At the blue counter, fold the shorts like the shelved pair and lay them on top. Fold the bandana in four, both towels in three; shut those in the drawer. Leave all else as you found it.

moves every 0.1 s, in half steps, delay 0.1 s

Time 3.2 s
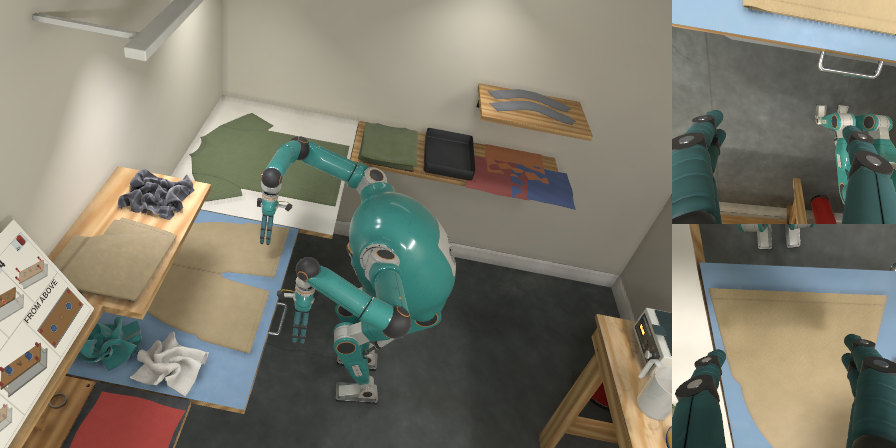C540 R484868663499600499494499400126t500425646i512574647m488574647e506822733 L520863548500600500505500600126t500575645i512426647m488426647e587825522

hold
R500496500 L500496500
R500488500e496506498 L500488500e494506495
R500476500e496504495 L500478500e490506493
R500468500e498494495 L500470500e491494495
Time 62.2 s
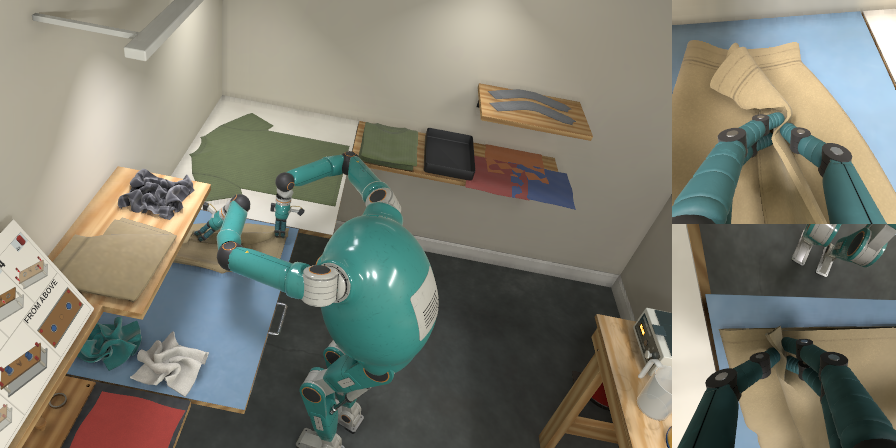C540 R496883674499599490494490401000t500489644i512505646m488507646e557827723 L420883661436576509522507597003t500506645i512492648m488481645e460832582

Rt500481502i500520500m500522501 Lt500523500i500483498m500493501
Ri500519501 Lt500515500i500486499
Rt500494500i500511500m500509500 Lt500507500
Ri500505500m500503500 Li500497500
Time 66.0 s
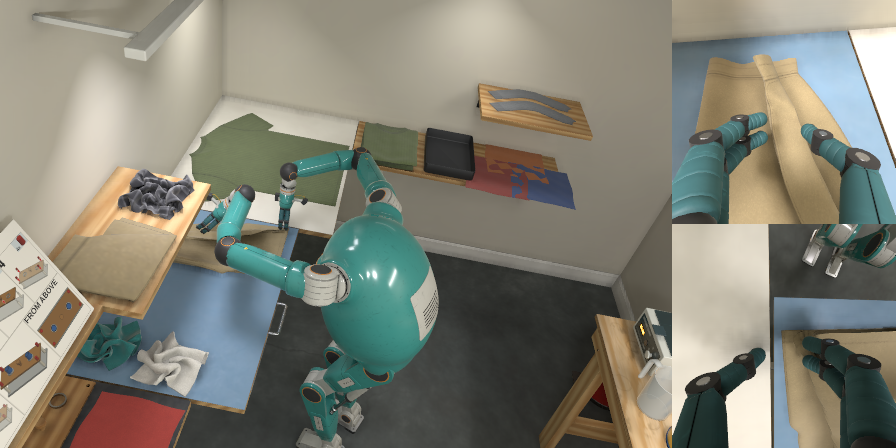C540 R499884692499599490494490401040t500471645i512528646m488528647e568823726 L424871660436576509522507597036t500528646i512474646m488474646e459826581

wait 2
R499498498 L501502497502500499500t500507500i500492500m500492500
R500494500 L501504497505502497500t500516500i500484500m500483500
R502488499503502501500 L502506495510504497500t500516500i500484500m500483500
R502484499504502500500 L503508494510504497500i500489500
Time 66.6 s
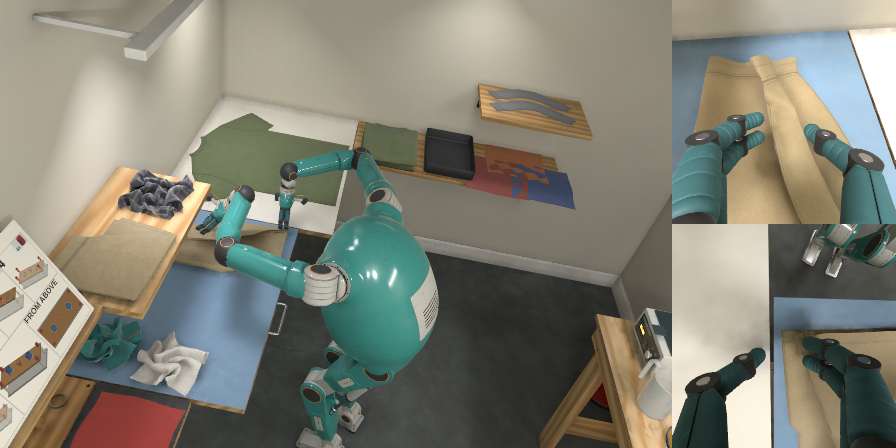C540 R499883691499599490494490401040t500471645i512528646m488528647e568823726 L424871660437577511523505597050t500534646i512467647m488468647e458826580

R500484500504502500500 L503508492510504497500
R501484502 L502508495512504496500
R501484502502502499500 L502508495512504496500
R501484502504504498500 L503510494512504496500
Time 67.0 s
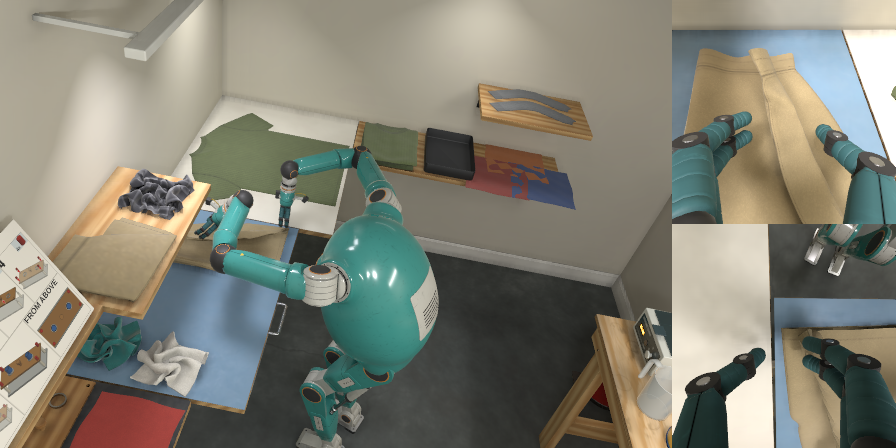C540 R499880691499600492492492401040t500471645i512528646m488528647e567821726 L424873659439577519526497597071t500544646i512457647m488457647e456829574

R500484500504504500500 L504510495510504497500
R502482499504504500500 L504514495508504498500
R502480499504504500500 L504516500508504498500
R502482499504504500500 L504520500508504498500
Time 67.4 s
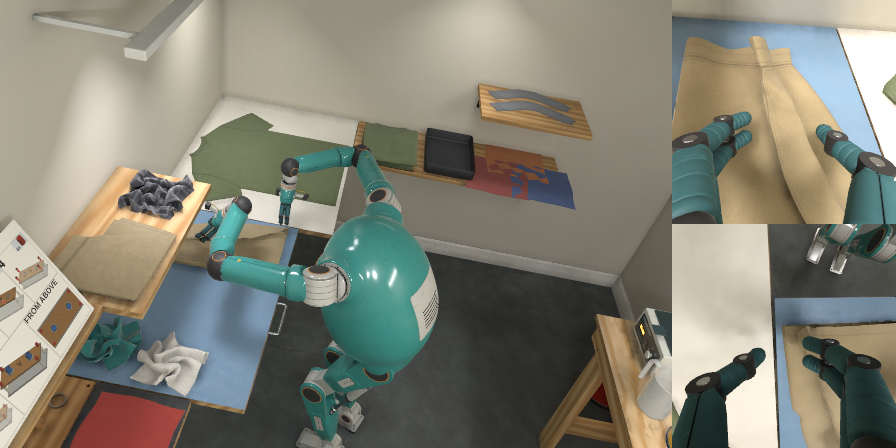C540 R499876692499600496489496401040t500471645i512528646m488528647e567819726 L425876658441576527529488595071t500545646i512457647m488456646e454832568

R501482502504504500500 L504520503506504499500
R501482502504504498500 L504520503505504497500
R502486499504504498500 L505516502504502498500
R501490497 L503510501
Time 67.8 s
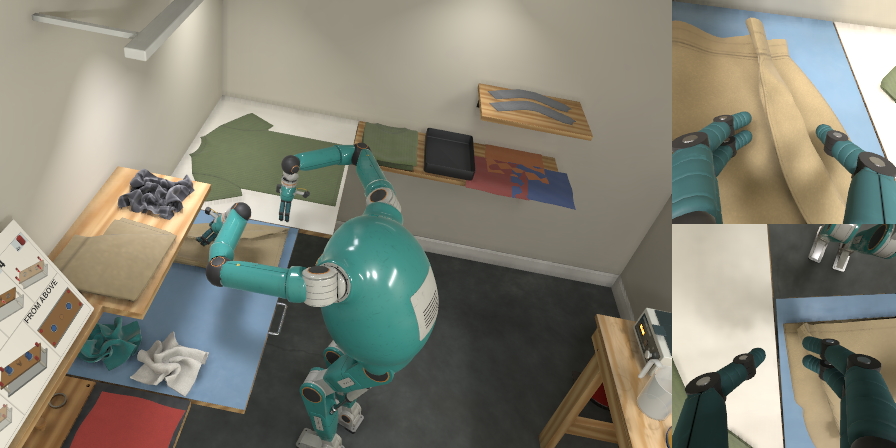C540 R500872692500600498486498401040t500471645i512528646m488528647e566817726 L426880658443576532531484594071t500545646i512457647m488456646e454835566

L501506502502500499500
hold
hold
L503500505500502500500
